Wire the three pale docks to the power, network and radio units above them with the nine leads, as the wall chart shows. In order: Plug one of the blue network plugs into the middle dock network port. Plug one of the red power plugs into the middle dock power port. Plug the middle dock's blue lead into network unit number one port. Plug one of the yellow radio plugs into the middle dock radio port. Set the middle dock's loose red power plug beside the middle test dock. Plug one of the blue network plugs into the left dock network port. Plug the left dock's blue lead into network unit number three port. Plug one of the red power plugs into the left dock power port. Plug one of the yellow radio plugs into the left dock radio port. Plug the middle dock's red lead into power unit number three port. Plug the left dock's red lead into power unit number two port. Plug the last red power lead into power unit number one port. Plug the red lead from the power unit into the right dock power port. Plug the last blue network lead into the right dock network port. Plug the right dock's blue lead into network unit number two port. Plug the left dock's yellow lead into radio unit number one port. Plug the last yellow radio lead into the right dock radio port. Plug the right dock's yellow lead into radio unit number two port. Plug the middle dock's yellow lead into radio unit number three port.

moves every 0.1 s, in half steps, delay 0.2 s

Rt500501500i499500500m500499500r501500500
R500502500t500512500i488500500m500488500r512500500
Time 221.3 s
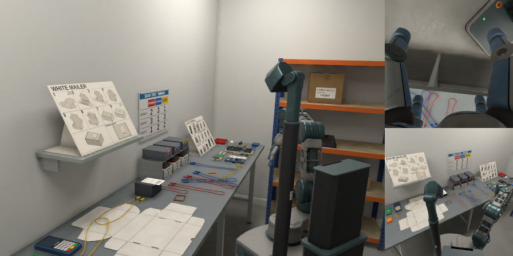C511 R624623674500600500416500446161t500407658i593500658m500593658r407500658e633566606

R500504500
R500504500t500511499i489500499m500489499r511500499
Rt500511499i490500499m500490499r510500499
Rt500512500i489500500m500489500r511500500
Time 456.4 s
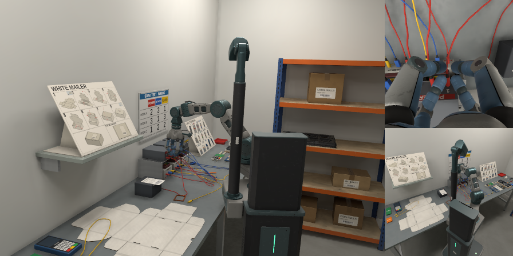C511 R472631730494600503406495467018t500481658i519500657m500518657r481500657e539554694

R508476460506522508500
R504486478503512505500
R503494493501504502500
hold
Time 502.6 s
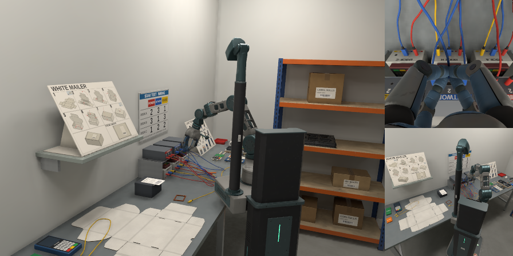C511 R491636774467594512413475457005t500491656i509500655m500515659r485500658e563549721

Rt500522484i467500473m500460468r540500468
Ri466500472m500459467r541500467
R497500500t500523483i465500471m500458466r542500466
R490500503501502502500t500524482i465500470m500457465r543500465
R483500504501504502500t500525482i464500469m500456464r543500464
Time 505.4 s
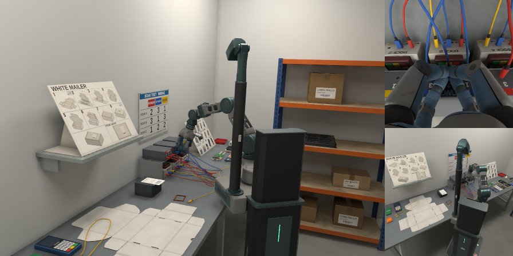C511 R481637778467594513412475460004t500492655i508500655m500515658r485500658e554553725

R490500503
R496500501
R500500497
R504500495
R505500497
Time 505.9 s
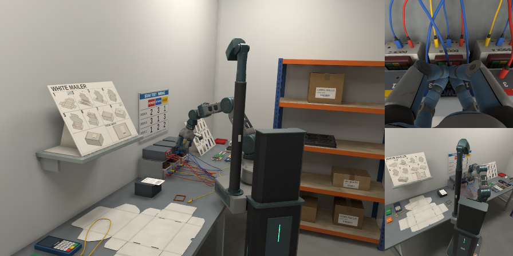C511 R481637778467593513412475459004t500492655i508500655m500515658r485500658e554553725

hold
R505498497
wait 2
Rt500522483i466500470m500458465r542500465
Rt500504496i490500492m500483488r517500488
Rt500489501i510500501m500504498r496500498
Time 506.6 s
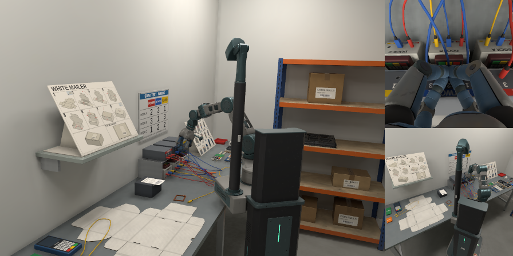C511 R481637778466593514413474459004t500492655i508500655m500515658r485500658e555553724

Rt500487503i514500503m500507499r493500499
Rt500486504i515500504m500508500r493500500
Rt500495502i507500502m500505501r495500501
R497502500r499500500
R500498497t500502499i499500499m500499500
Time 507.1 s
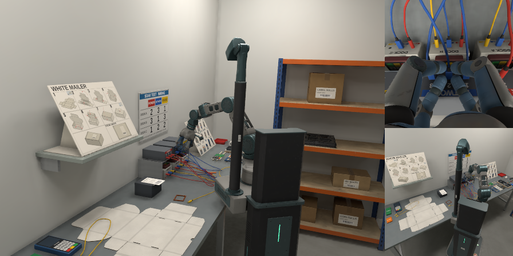C511 R482637777466593514412474459022t500479657i520500657m500520657r480500657e556552724

R510484493t500509496i487500494m500488495r512500495
R518472487500498500500t500503500i497500500m500497500r503500500
R520472469500492500500t500509496i486500493m500486493r513500493
R517482444500486500500t500498501i504500502m500503502r496500502
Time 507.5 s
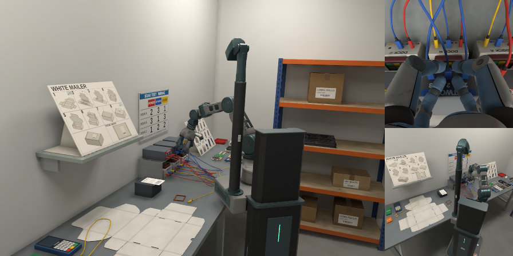C511 R483636777466593514412474459019t500481657i519500656m500519656r481500656e557552723

R515492414500478500500t500508496i488500494m500488494r512500494
R516498391499472498500t500495502i506500503m500506503r493500503
R517500378499468498500t500503499i494500498m500494497r505500498
R516500371499466498500t500495503i507500504m500507504r493500504
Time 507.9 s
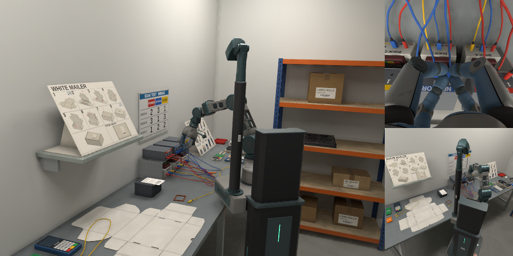C511 R486632765465593511417474450008t500486655i512500654m500512654r487500654e563547717

R517500368499464498500m500506503
R517500365499464498500m500506503
R516500366499464498500i503500501
R516500366499464498500
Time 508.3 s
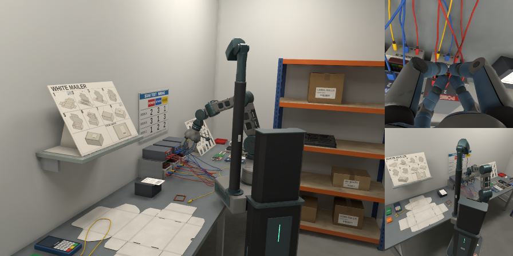C511 R490632738464593502431475432014t500483657i516500656m500516657r484500656e571541706

R516502366498464497500
R516502366498464497500
R516500366499464498500
R516500366499464498500
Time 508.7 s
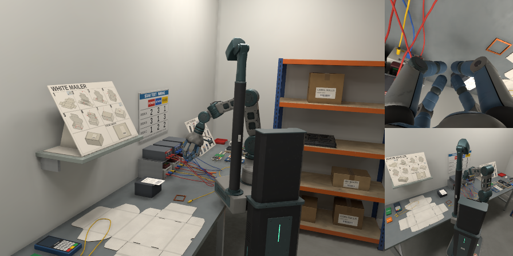C511 R494632709465593493451476416018t500482658i518500658m500518658r482500657e578538698

R516502366499464498500
R515508369499464498500
R516528376499460498500
R512554389499458498500e446508482
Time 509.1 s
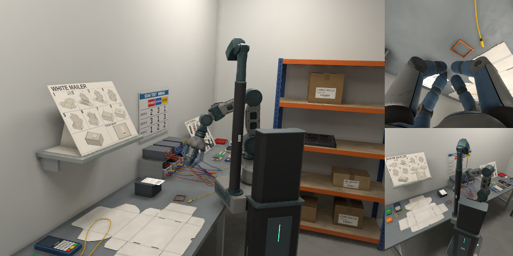C511 R497632680469594485474476406018t500482658i518500658m500518658r482500657e581538695

R509580423499460498500
R506594457497466500500
R502584482498474501500
R499562496498484501500
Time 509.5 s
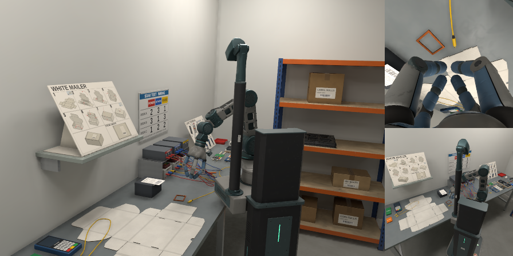C511 R500643657476594477502477403018t500482658i518500658m500518658r481500657e570539692

R501532502498492501500
R501512502
hold
hold
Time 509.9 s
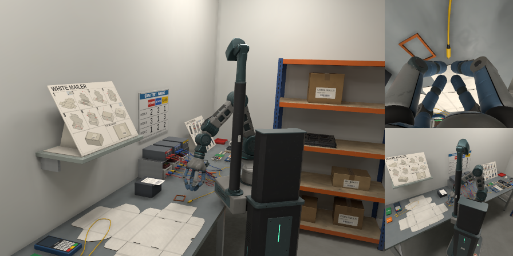C511 R501656654479594473516476404018t500482658i519500658m500518658r481500657e559542689

R503518505511500492500
R507538510521500485500
R507550510526500482500
R508550511525500483500
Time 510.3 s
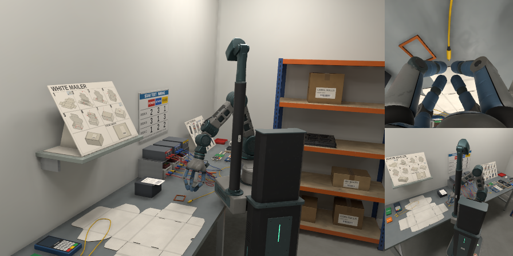C511 R501658655481595475515478404018t500482658i519500658m500518658r481500657e557542688

R507542510518500487500
R503532505510500493500
R502526503505500497500
R501522502
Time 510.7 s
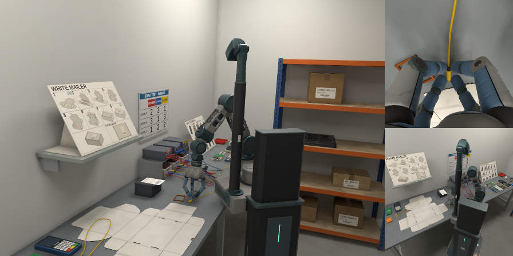C511 R503668658493599491514492401018t500482658i519500658m500518658r481500657e546546682

R500514500
hold
hold
hold
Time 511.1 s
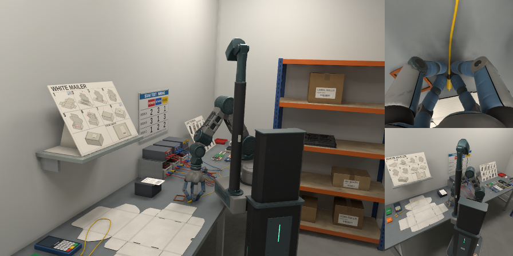C511 R503672658495600494514494401017t500482657i518500657m500518658r481500657e543548680

R502500499
R500496500t500504500i496500500m500495500r505500500
R500496500
Rt500505500i495500500m500494500r505500500
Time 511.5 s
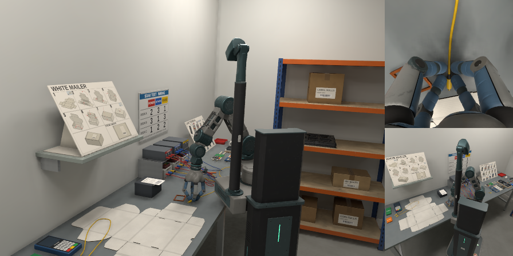C511 R503672658495600494514494401018t500482657i518500657m500518658r482500657e543548680

Rt500505500i495500500m500494500r505500500
Rt500505500i495500500m500494500r505500500
Rt500505500i495500500m500494500r505500500
Rt500506499i494500499m500494499r506500499
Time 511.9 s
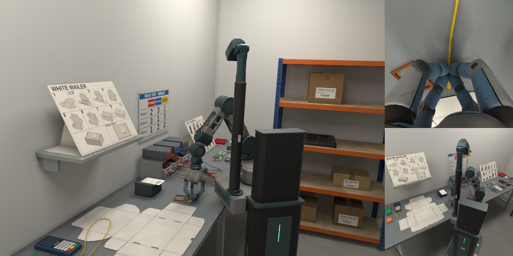C511 R503672658495600493514494401005t500488658i513500658m500512658r487500658e543547680

Rt500504499i495500499m500496498r505500499
Rt500511494i484500491m500483490r516500491
Rt500525483i464500473m500463472r536500473
Rt500536471i451500452m500450451r549500452
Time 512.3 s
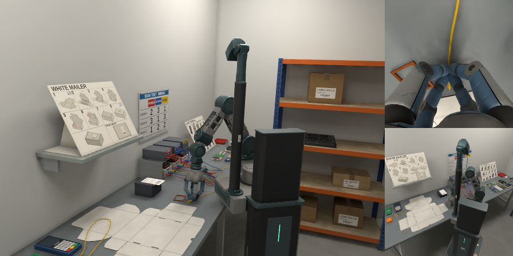C511 R503672658495600493514494401002t500490659i512500659m500510659r489500659e543547680

Rt500537468i449500447m500448445r551500446
Ri450500448m500449446
R500496500t500536470
R501484502
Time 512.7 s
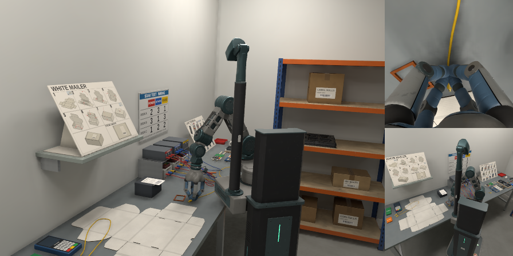C511 R503672658495600493514494401000t500492657i509500658m500508658r491500658e543547680

R502472503
R502466503
R501468502
R501482502
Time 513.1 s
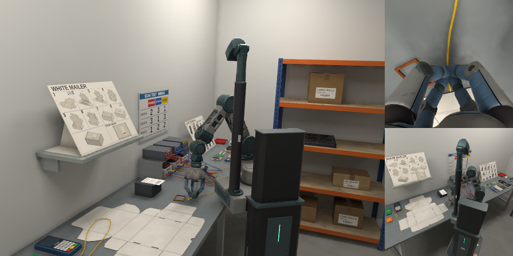C511 R503668658495600493514494401000t500492657i509500658m500508658r491500658e546546681

hold
R500500500
hold
R502496499
R502478503498504501500
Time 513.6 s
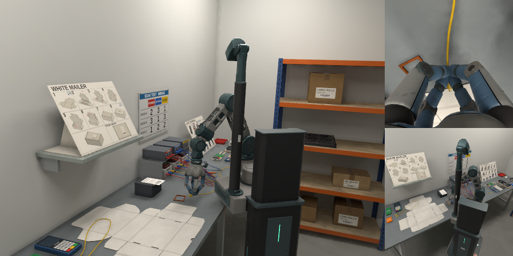C511 R503665659495600493514494401000t500492657i509500658m500508658r491500658e549544683

R505454507498510501500
R509430513498516501500
R509412516498520501500
R510400517497522502500r550500447
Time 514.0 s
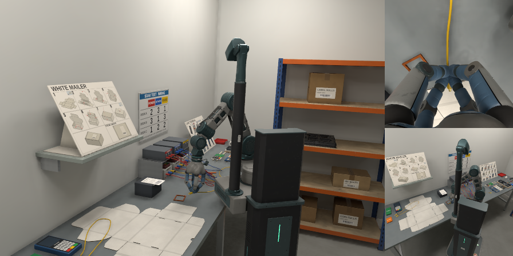C511 R504660659494600493510493401000t500492657i509500658m500508658r491500658e553542685

R512396521497524502500
R516396526497526502500
R519398533495528503500
R523402543496530505500
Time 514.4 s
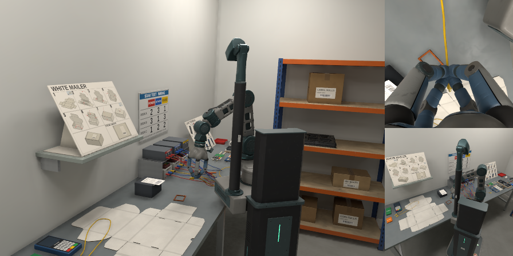C511 R506639663490599492495491401000t500492657i509500658m500508658r491500658e570538692

R526404550497532507500
R529410555496532508500
R532416563494534509500
R535420566494534509500
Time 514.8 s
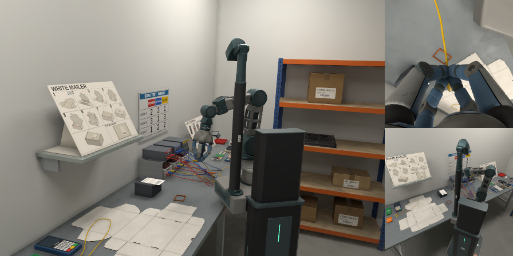C511 R511618672484598492474488404000t500492657i509500658m500508658r491500658e588538697

R537422567497534510500e571504479
R536422568498534511500
R536424568498534511500
R535430573500534510500
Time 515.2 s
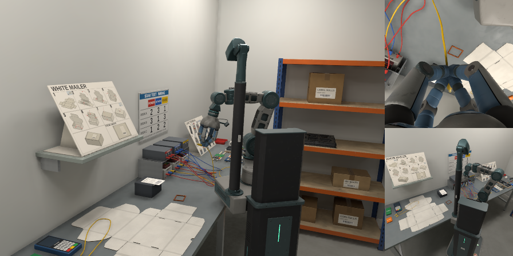C511 R518601685475597493452481414000t500492657i509500658m500508658r491500658e606540696

R534436579500534507500
R534444586500534507500
R534456593500534507500
R533468599501534504500
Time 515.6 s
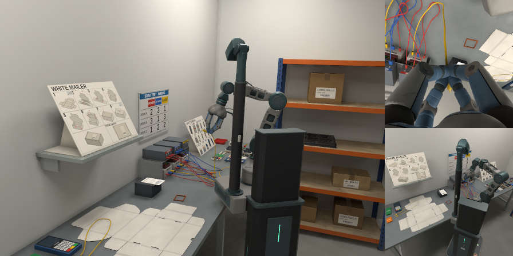C511 R525585701466594500434476429000t500492657i509500658m500508658r491500658e615540687

R531480603500532503500
R526490606500528500500
R522500607500526500500
R515510607500524497500
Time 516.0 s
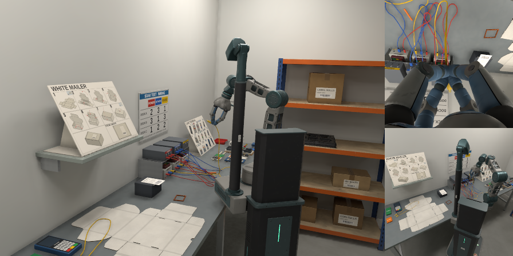C511 R532578722464593509419474447000t500492657i509500658m500508658r491500658e611538684

R508518605498520494500
R495528604499516491500
R484538602497512490500
R475546593496506488500
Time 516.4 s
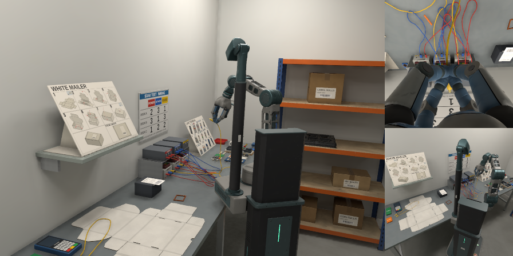C511 R536580744468594513411475462000t500492657i509500658m500508658r491500658e604538693

R467552589495500486500
R461558584494498485500
R457560582494496485500
R453562580495496482500
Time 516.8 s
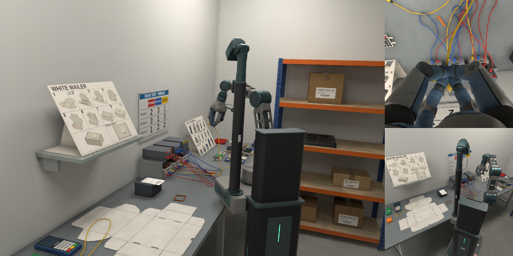C511 R532591765477597511407481467000t500492657i509500658m500508658r491500658e592541709

R450562575496496483500
R449560563495496486500
R451554552496496488500
R448552544496498488500
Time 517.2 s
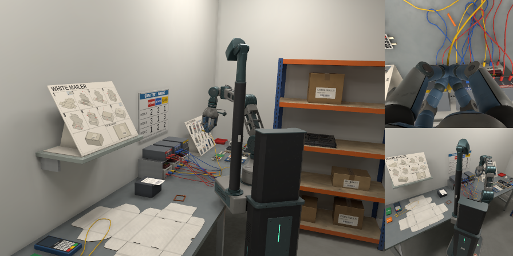C511 R524605782488599505406490466000t500492657i509500658m500508658r491500658e576550726

R447552540498498487500
R444552535499498488500
R443552530497498490500
R443552530497500490500
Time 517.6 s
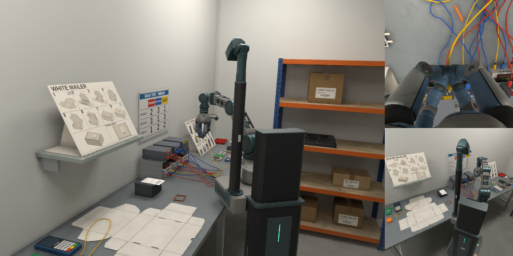C511 R514617792497600500406497465000t500492657i509500658m500508658r491500658e560560738

R444552528497500490500
R449546521
R459538514499498496500
R468530510
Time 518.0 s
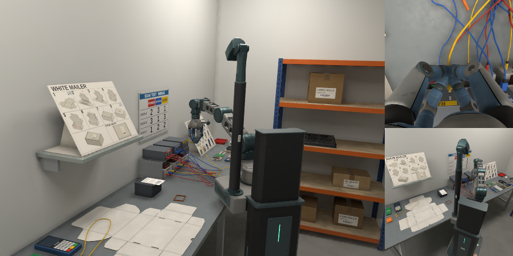C511 R504629798504600497407503465000t500492657i509500658m500508658r491500658e544573744

R473526507
R482514503
R492504499
hold
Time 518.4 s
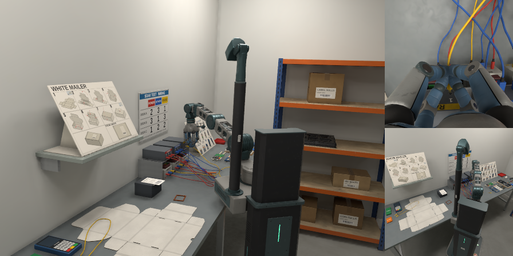C511 R498636801506600496407505464000t500492657i509500658m500508658r491500658e535584746

R497500500
hold
hold
R497502502
